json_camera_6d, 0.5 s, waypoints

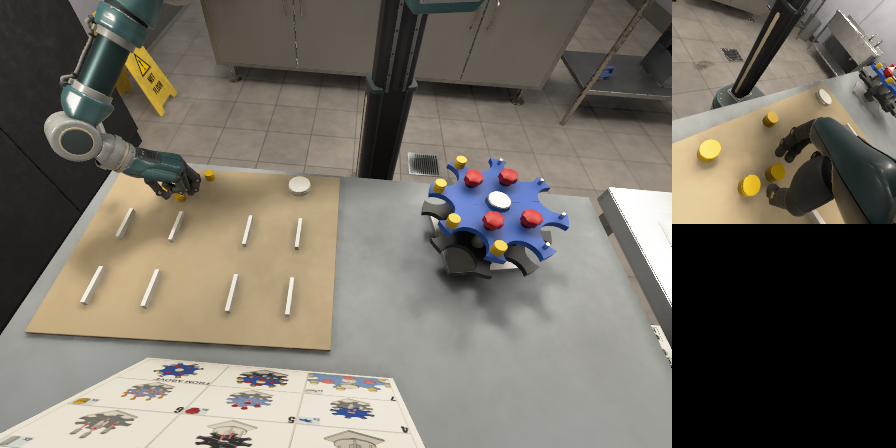R -357 -75 748, -3 59 80, 92 -30 25, 35, tips 15 21 124, 24 71 126, 6 72 125, -10 40 66, -21 39 60. Base. Camera 611, 4 -59 -81
{"arm": {"position": [-0.357, -0.075, 0.748], "rotation": [-0.389, -0.748, 0.538, 0.921, -0.297, 0.254], "gripper": 0.035, "thumb": [0.015, 0.021, 0.124], "index": [0.024, 0.071, 0.126], "middle": [0.006, 0.072, 0.125], "ring": [-0.010, 0.040, 0.066], "little": [-0.021, 0.039, 0.060]}, "base": [0.000, 0.000, 0.000]}

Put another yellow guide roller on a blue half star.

{"arm": {"position": [-0.357, -0.069, 0.755], "rotation": [-0.393, -0.744, 0.540, 0.919, -0.299, 0.258], "gripper": 0.018, "thumb": [0.015, 0.028, 0.124], "index": [0.024, 0.058, 0.125], "middle": [0.006, 0.062, 0.125], "ring": [-0.010, 0.040, 0.066], "little": [-0.021, 0.039, 0.060]}, "base": [0.000, 0.000, 0.000]}
